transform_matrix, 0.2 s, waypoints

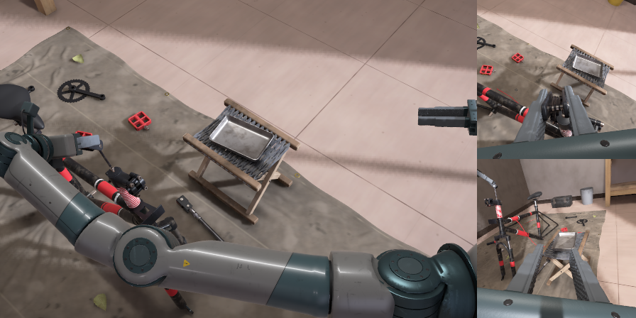R 650 -87 586, 33 91 -26, 85 -41 -33, 45. L 560 818 703, 63 -35 -69, -20 -93 30, 28. Camera -166 537 1596, 58 -7 -81, -11 -99 1
right matrix: 0.405 0.851 0.334 0.650 0.109 -0.407 0.907 -0.087 0.908 -0.331 -0.258 0.586; gripper: 0.045
left matrix: 0.750 -0.199 0.631 0.560 0.049 -0.934 -0.353 0.818 0.660 0.296 -0.691 0.703; gripper: 0.028

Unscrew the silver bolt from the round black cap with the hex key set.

right matrix: 0.403 0.853 0.331 0.650 0.110 -0.404 0.908 -0.087 0.908 -0.330 -0.257 0.587
left matrix: 0.751 -0.190 0.632 0.559 0.053 -0.937 -0.345 0.816 0.658 0.293 -0.694 0.695; gripper: 0.000
